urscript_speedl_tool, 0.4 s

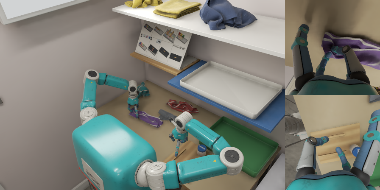R 117 1014 918, -11 96 25, 97 16 -20, 30, tips 0 -22 123, 96 0 108, 0 22 124, -96 0 109. L -162 1128 1345, -7 100 -4, 92 8 38, 1, tips 0 5 121, 75 0 122, 0 -9 120, -76 0 122. Base. Camera 1153, -5 59 80, 100 8 0

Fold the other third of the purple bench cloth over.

speedl(in_tool([0.000, 0.000, 0.000, 0.00, 0.00, 0.00]), a=5) # right
rq_move(194) # right
set_thumb([0.000, 0.000, 0.000]) # right
set_index([0.000, 0.000, 0.000]) # right
set_middle([0.000, 0.000, 0.000]) # right
set_ring([0.000, 0.000, 0.000]) # right
speedl(in_tool([0.078, -0.075, 0.005, 0.11, -0.01, -0.07]), a=5) # left
rq_move(255) # left
set_thumb([0.000, 0.000, 0.000]) # left
set_index([0.000, 0.000, 0.000]) # left
set_middle([0.000, 0.000, 0.000]) # left
set_ring([0.000, 0.000, 0.000]) # left
set_base([0.000, 0.000, 0.000])
